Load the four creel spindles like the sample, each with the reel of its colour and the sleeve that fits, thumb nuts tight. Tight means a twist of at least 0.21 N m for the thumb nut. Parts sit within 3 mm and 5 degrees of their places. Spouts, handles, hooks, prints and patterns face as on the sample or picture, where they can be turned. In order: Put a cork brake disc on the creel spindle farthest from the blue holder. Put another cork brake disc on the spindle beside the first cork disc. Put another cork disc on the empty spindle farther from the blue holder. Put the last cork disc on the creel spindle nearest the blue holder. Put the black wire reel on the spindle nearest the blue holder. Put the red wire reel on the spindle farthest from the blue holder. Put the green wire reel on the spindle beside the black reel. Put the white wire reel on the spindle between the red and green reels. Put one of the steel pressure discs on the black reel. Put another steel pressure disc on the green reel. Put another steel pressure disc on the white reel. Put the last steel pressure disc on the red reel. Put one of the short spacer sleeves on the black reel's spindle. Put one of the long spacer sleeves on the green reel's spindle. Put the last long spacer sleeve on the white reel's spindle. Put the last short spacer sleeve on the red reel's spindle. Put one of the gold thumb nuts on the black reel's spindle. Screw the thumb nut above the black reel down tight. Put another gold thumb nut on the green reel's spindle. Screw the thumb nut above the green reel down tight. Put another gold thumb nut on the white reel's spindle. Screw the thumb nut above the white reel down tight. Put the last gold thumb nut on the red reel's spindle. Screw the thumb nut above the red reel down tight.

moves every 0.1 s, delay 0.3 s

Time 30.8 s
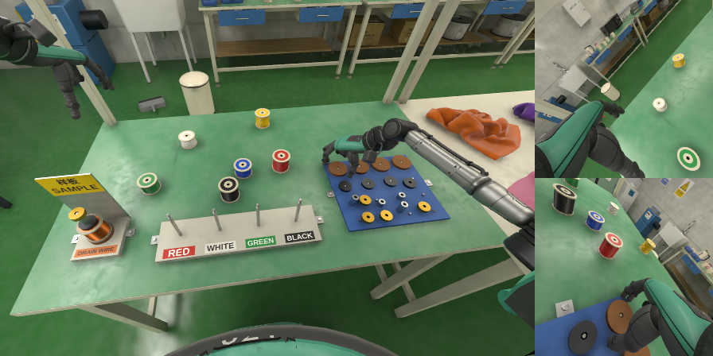C551 R560635372500600500426500567071t515504625i524590626m506590625r490540566l478539560e603572279 L404575370500600500483500401096t515512623i524395624m506394625r490460566l479461560e392552267 E492549

hold
R500500500i500496500
Rt500504500i500496500
Ri500496500
Rt500504500i500496500
Rt500504500i500495500
Ri500495500
Rt500504500i500495500
Rt500504500i500495500
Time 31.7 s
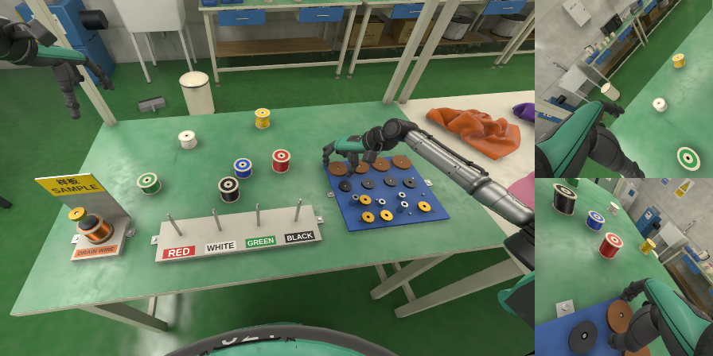C551 R560635372500600500426500567063t515508625i524583626m506590625r490540566l478539560e603572279 L404575370500600500483500401096t515512623i524395624m506394625r490460566l479461560e392552267 E492549

Ri500495500
Ri500498500m500498500
Rt501508499i499496499m500495499r500500498l501501498
Rt501514499i499493499m500493500r500500497
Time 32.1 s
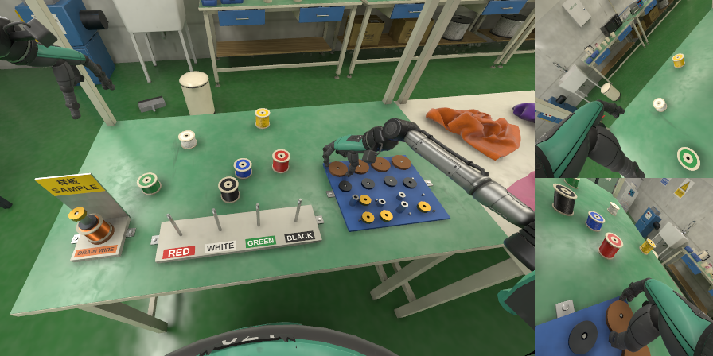C551 R560635372500600500426500567060t515510625i524579626m506590625r490540566l478539560e603572279 L404575370500600500483500401096t515512623i524395624m506394625r490460566l479461560e392552267 E492549

R500496500t501514499l501501497
R499487500500499500500t501515499i499490499m500494500r500500497
R492477496500498500500i499488498m500495499r500500497l500500498
R479470489500497500500i499486498l500500498e510489498
R466471482500496500500t502514498r500500497l500500498
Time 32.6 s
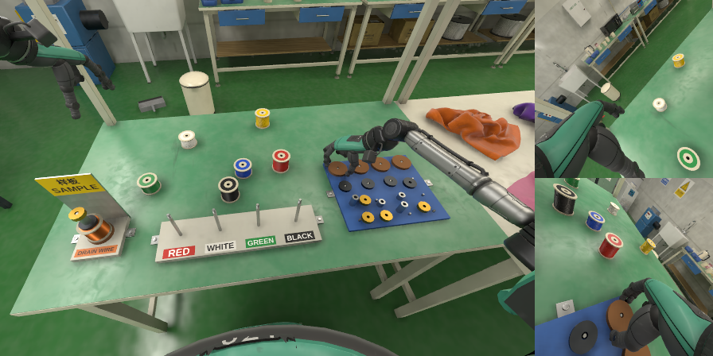C551 R560635372500600500426500567054t515513624i524580625m506584625r490540564l479540558e603572279 L404575370500600500483500401096t515512623i524395624m506394625r490460566l479461560e392552267 E492549

R456475477500495500500
R451480475500494500500t502515498i499488499r500501497l500501498
R450482474500494500500
R450483474500494500500
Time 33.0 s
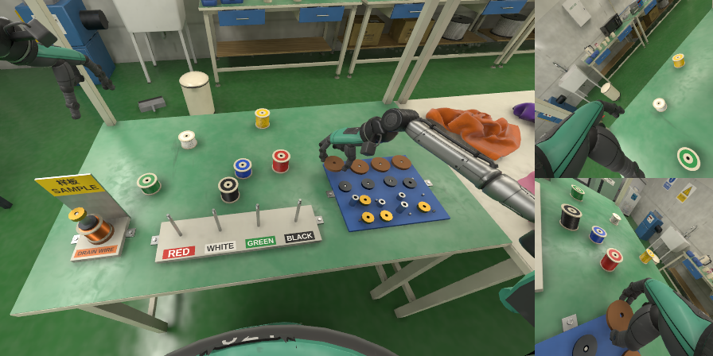C551 R551623368500600500423500564052t514513625i524579625m506581625r490540560l479540555e606569278 L404575370500600500483500401096t515512623i524395624m506394625r490460566l479461560e392552267 E492549

R449484474499493500500i498487498m500498500r500501498l500501498
R449484474500493500500
R449485473500492501500
R449486473500492501500t503515498r499501499
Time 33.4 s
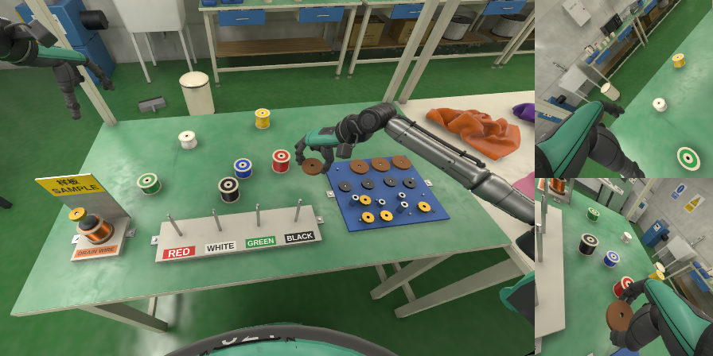C551 R531616357501600501418500558052t514513624i525579626m506581625r490541558l478541553e603570280 L404575370500600500483500401096t515512623i524395624m506394625r490460566l479461560e392552266 E492549

R449486474499492500500
R449486474499493500500
R449486474500493500500
R449487473500493501500
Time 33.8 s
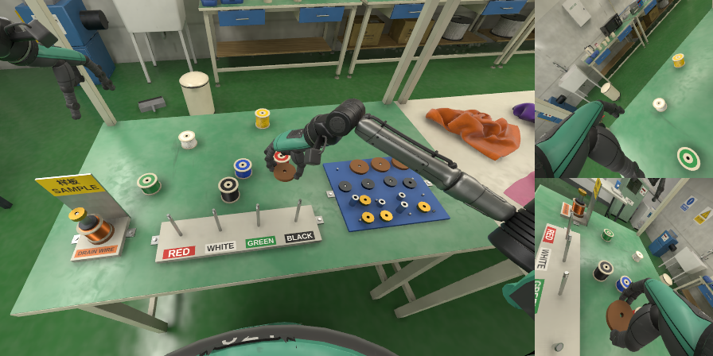C551 R513611348500600501413500550052t515513624i524579626m506582625r490542556l478542551e598573283 L404575370500600500483500401096t515512623i524395624m506394625r490460566l479461560e392552267 E492549

R449488473500493500500
R449489473500493500500
R448489474500493500500
R448491474500493501500
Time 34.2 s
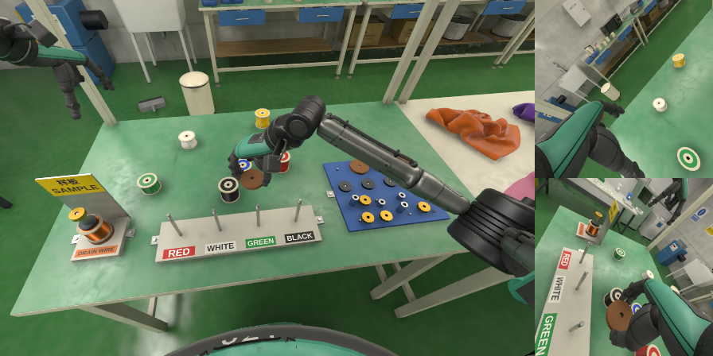C551 R493606338500600500409500541052t515513624i524579626m506581625r490542556l478542551e587576289 L404575370500600500483500401096t515512623i524395624m506394625r490460566l479461560e392552266 E492549

R448492473500493501500e460498511
R450496473500494500500
R452501475500495500500
R461508479500496501500
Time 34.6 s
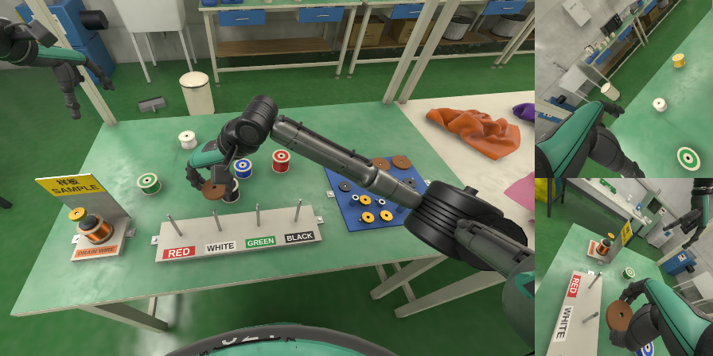C551 R469602326500600500405500531052t515513624i524579626m506581625r490542556l478542551e567577295 L404575370500600500483500401096t515512623i524395624m506394625r490460566l479461560e392552266 E492549

R473516486
R487517493
R496510497500499500500
hold
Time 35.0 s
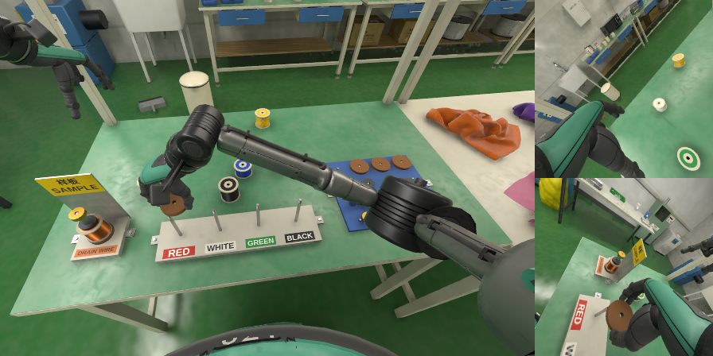C551 R453602318500600500403500525052t515513624i524579626m506581625r490542556l478542551e556576296 L404575370500600500483500401096t515512623i524395624m506394625r490460566l479461560e392552267 E492549

R500499500
hold
hold
hold
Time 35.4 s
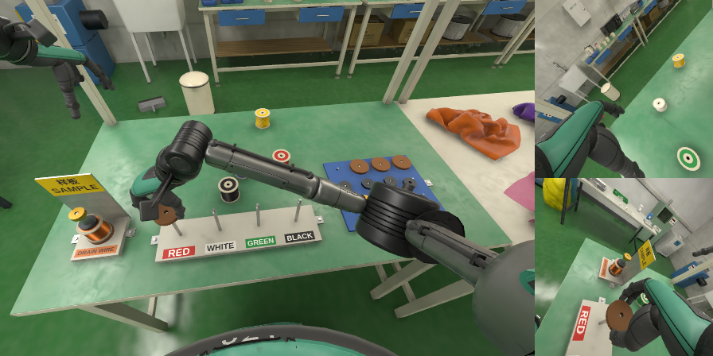C551 R449607316500600500403500523052t515513624i524579626m506581625r490542556l478542551e553578295 L404575370500600500483500401096t515512623i524395624m506394625r490460566l479461560e392552266 E492549

R500501500
R500503500
R500504501
R499504501501501500500t501515498m501498500
R500505501501503500500
R500507499500506500500
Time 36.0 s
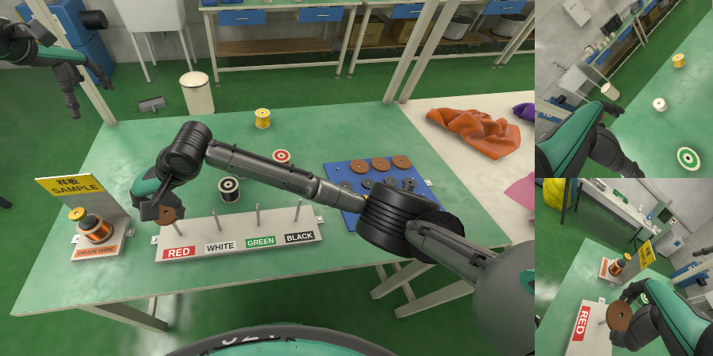C551 R449607316500600500403500523052t515513624i524579626m506581625r490542556l478542551e553578294 L404575370500600500483500401096t515512623i524395624m506394625r490460566l479461560e392552266 E492549

R500508499500512500500
R500507499500517500500
R500506499500520500500
R500506500500520500500
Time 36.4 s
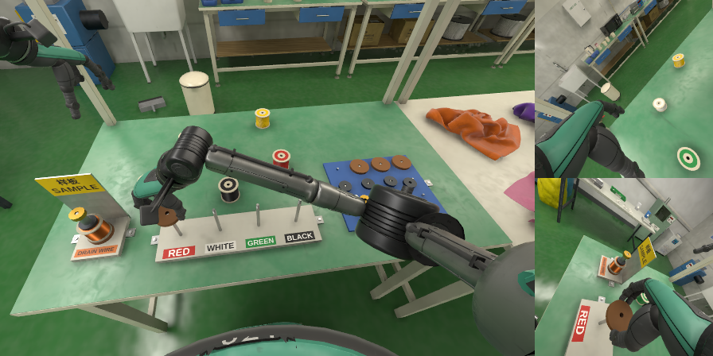C551 R449609316500600501404500527052t515513624i524579626m506581625r490542556l478542551e553579294 L404575370500600500483500401096t515512623i524395624m506394625r490460566l479461560e392552267 E492549

R500512500500517500500
R500518500500514500500
R500528500500508500500
R500534500500503499500
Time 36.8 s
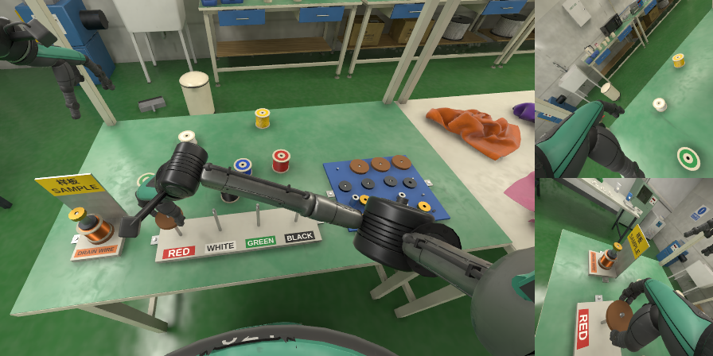C551 R449612316500600500414500550052t514513624i524579626m506581625r490542556l478542551e552582290 L404575370500600500483500401096t515512623i524395624m506394625r490460566l479461560e392552267 E492549

R499535500498500497500
R499531500496500495500
R499523501497500495500
R499516501498500497500
